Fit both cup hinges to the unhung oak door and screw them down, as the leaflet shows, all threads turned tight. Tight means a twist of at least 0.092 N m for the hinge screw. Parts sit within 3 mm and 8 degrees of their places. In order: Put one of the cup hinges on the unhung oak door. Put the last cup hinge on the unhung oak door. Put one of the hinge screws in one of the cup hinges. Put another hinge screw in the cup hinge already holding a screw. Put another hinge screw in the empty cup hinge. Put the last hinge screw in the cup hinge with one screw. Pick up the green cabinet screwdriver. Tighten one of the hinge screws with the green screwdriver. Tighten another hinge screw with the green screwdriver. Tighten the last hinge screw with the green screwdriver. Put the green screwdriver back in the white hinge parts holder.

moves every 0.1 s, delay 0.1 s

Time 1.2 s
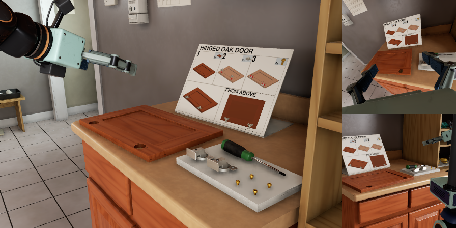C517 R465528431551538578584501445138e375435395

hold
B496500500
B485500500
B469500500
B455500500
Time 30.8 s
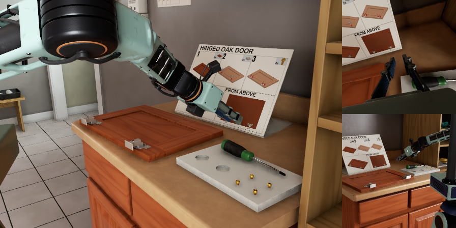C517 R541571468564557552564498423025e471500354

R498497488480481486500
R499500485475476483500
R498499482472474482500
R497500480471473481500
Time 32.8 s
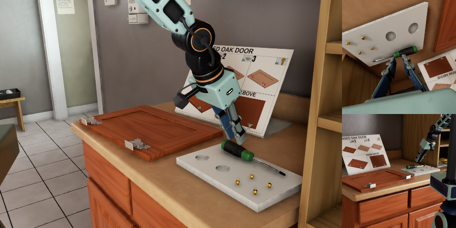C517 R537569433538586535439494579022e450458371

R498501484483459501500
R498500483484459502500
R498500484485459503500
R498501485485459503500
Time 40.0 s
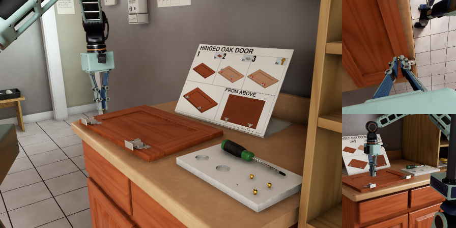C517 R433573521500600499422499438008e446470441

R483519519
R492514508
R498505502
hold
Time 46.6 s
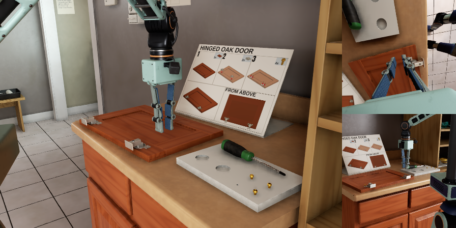C517 R494573463500600500423500437022e460464393

R540500462
R539500462
R539500462e508513479
R540500461500500500500e509515480
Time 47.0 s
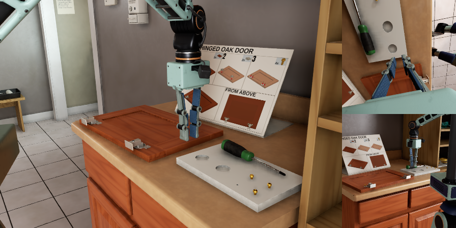C517 R512573447500600500423500437022e462467384

R540501462e508514483
R539501462e508515486
R538502463
R538507463
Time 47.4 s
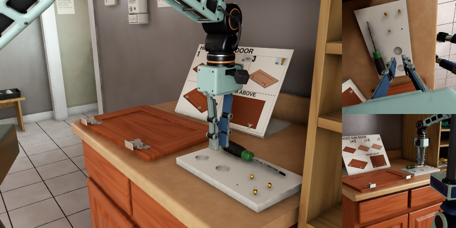C517 R529573430500600501423500436022e466474376

R536513465
R528518474
R520520482
R510513492
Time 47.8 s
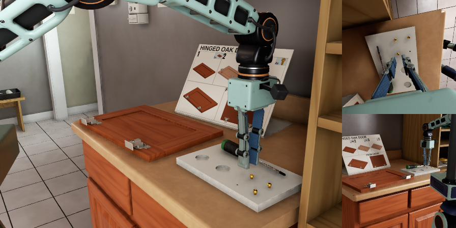C517 R543579417500600501423500437022e471483372

R504505497
hold
hold
hold
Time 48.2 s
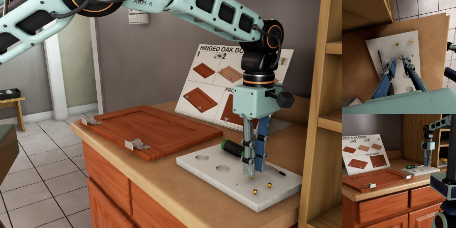C517 R545582415500600500423500437022e472486372

R499504499500499500496
R498508498
R499509498
R500506500
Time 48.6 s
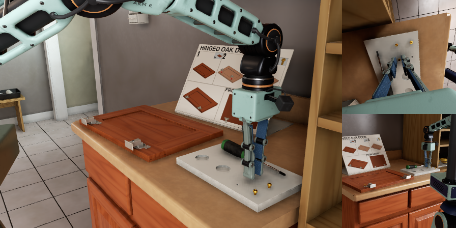C517 R544584415500600500423500436018e472486372

R500503501
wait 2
R500500500
R500500500500500500482
hold
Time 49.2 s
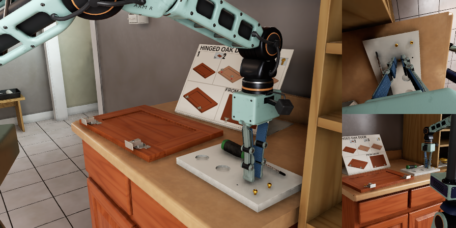C517 R545585415500600500423500436018e473487372

hold
hold
hold
hold
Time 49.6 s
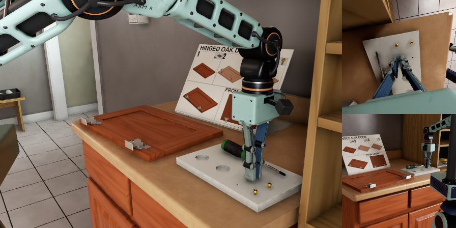C517 R545585415500600500423500436008e473487372

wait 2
R500494500
R499487501
R493477506
R486471513e491482501
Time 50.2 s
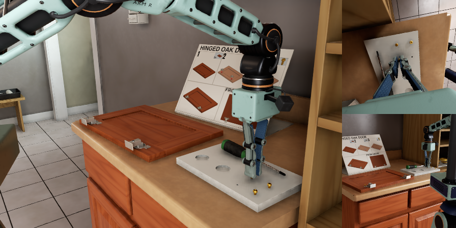C517 R544582415500600500423501436008e472486372

R476475523e489480503
R467484531e488479506
R463493535
R463498536
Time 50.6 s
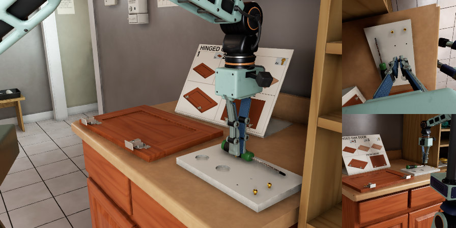C517 R534572424501600500423501436008e467476373

R463500536
R463500536
R462500536
R462500535
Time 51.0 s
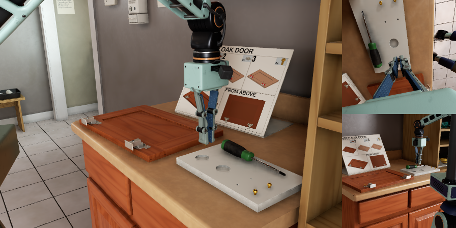C517 R518572440500600500423500436008e463469379

R462500536e495491516
R462500536500500500500e496492517
R463500536e495493520
R463499536e495494521
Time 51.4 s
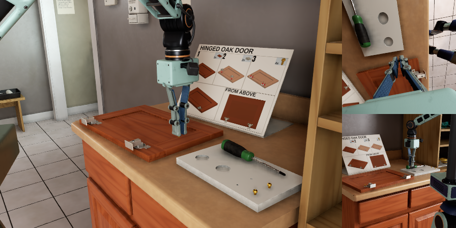C517 R501572455500600500423500436008e460464387

R462500536
R463500535
R464500536
R463500536
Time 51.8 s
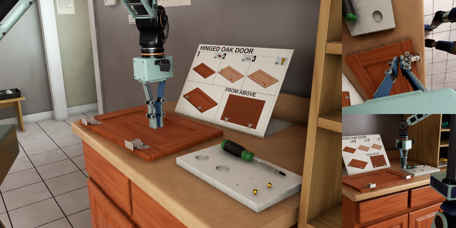C517 R484572471500600499423500436008e457462397

R462500536501500500500
R462500536
R462500536e496503528
R462500537e496505529
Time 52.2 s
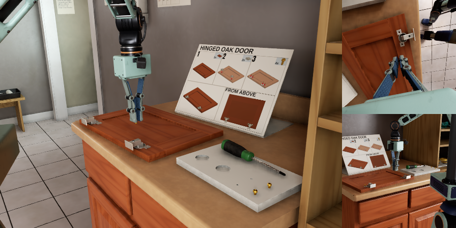C517 R468572486500600500423500436008e455461409

R463500536e494505530
R463500536e492506531
R462500536e491507531
R463501536e490508532
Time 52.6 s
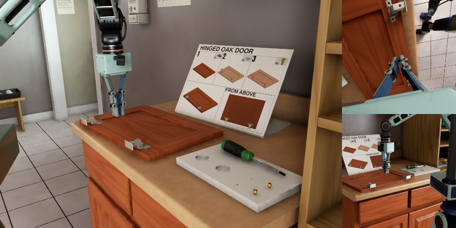C517 R451572501500600499423500436008e452463422

R464504535e490510533
R467509532e490513531
R474515525501500499500e493514526
R484518516e496512518
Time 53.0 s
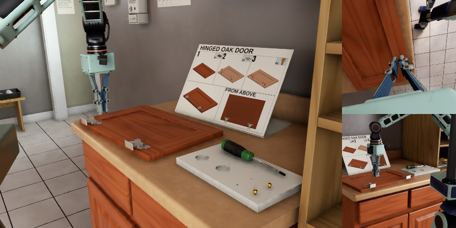C517 R435574516499600499423499436008e447468437

R492513508
R497505502
hold
R500500500
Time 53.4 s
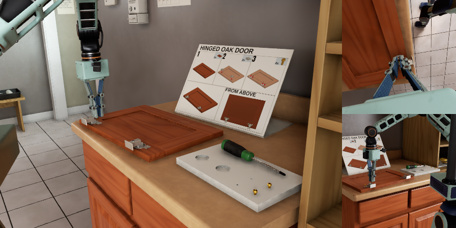C517 R430579520500600500423500436008e446472442

hold
hold
hold
R501503500
R502506501
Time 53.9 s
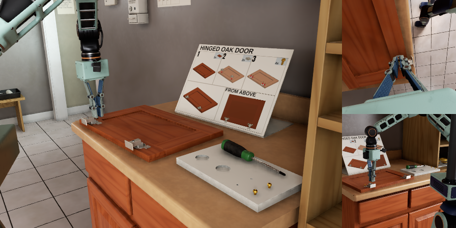C517 R430579520500600500423500436008e446472442

R502507501
R501505500
R500503500
hold
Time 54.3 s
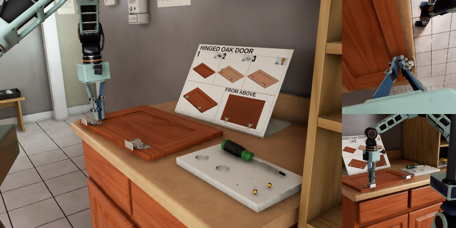C517 R431582521500600500423500436008e447473443

hold
hold
R500502500
R499503500
R499504500
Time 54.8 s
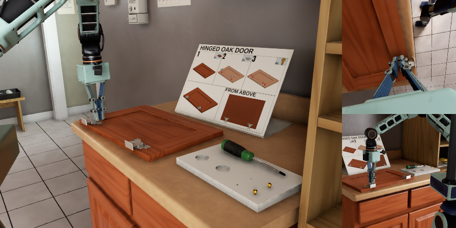C517 R431582521500600500423500436008e447473443

R500503500
R500502500
R500502500
hold
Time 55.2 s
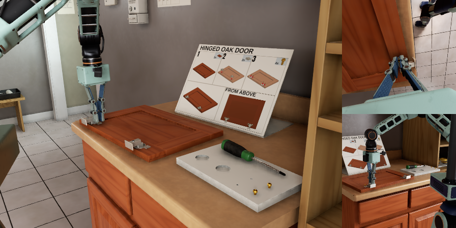C517 R431584521500600500423500436008e447474444

hold
R500500500500500500510
R500500500500500500509
hold
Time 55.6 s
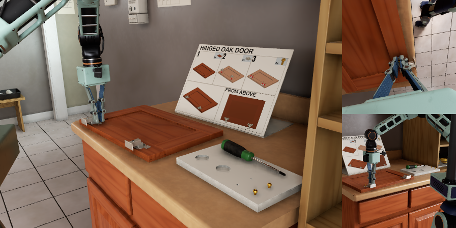C517 R431584521500600500423500436009e447474444

hold
hold
hold
R500493500
R502485498500500500505
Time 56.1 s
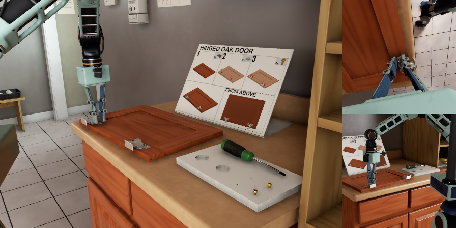C517 R431584521500600500423500436017e447474444

R509478490
R518477479
R528482468
R533491462
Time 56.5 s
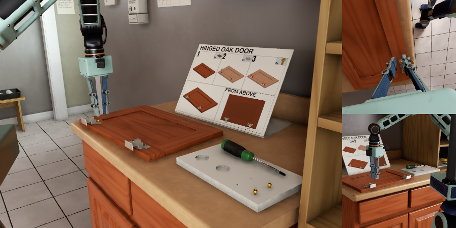C517 R436575515501600500423501436022e447468437

R536497459e513490463
R536499459499500501500
R536500460
R535500461
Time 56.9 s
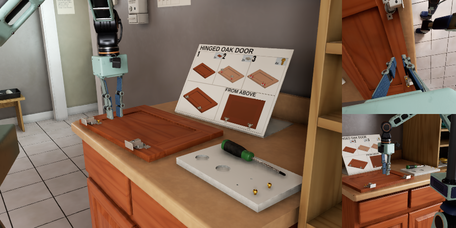C517 R452573497500600501423500436022e452463421

R535500459
R535500459
R536500459
R536501460e506500469
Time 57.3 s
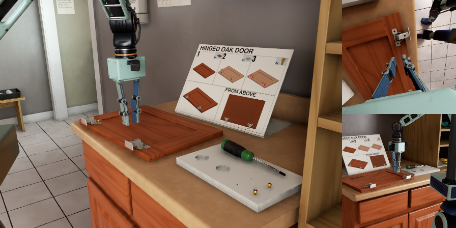C517 R468573480500600501423500436022e454460406

R535500460
R535500460499501501500
R535500460
R536501460
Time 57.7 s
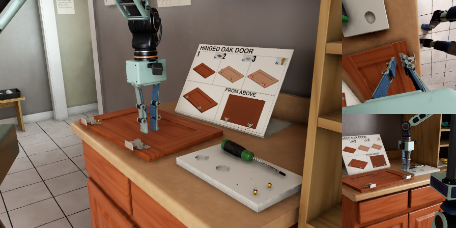C517 R484573463500600500423500437022e455460393

R536500460
R536500459e503507474
R536500459
R535500460
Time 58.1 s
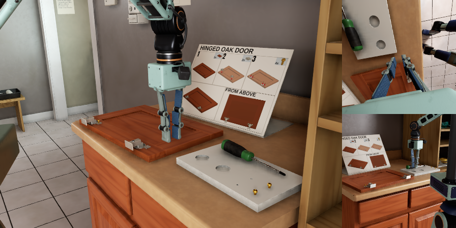C517 R499573445500600500423500437022e457462381

R536500460
R535501460
R535501460
R536500460e507515482
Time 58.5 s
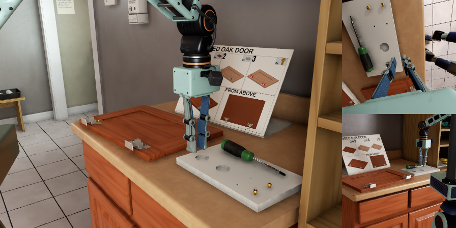C517 R515573428500600500423500437022e458466372

R536500460500500500500e509518483
R536503460e509518486
R534508461e511520489
R531513465e512522491
